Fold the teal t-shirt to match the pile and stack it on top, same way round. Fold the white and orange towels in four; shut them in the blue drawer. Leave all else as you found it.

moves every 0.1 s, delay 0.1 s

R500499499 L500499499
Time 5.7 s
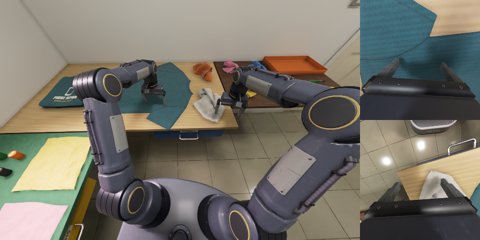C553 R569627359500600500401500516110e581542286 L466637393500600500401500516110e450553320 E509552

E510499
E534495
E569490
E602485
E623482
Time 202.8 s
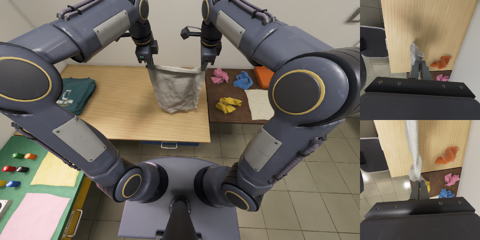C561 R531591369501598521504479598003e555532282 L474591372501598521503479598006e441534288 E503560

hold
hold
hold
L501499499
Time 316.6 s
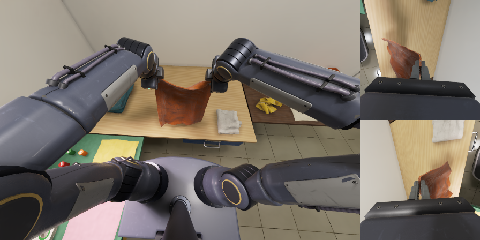C561 R540593350503582557495557418006e586532256 L481593354503582557505443582003e462528246 E503560

R502506493 L497506493
R501507494 L497507495
R501508495 L498508495
R501508497 L498508496
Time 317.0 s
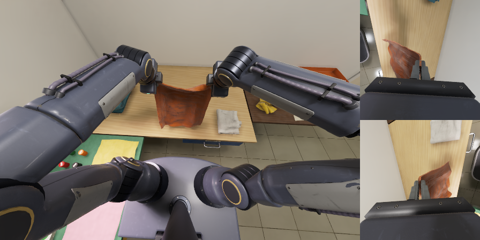C561 R541596347503582557495557418006e586532254 L479596351503582557505443582003e461529244 E503560

R501508498 L499508498
R500511499498500500500 L499511500498500500500
R500514501497500500500 L500514501497500500500
R500517504496500500500 L500517504496501500500
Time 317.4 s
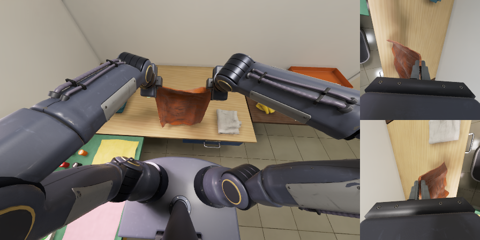C560 R541600347503582556495557418006e586532254 L479600351503583556505443582003e461528245 E503560

R500519506496500500500 L500519506496501500500
R500520507496500500500 L500520507496500500500
R500520507496500500500 L500520507496500500500
R500519508496500500500 L501519507496500500500
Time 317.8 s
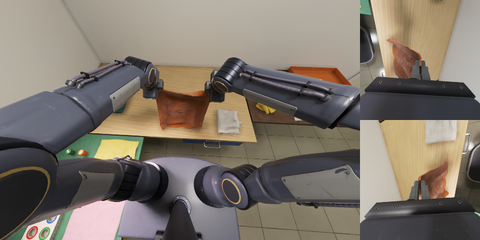C561 R541608349503586552495552415006e584532260 L479608353503586552505448585003e462527252 E503560

R501517509496500500500 L500517508495500500500
R501516510495500501500 L500516510495500500500
R501516511495500501500 L500516512495500500500
R500516512495500500500 L501516513495500500500
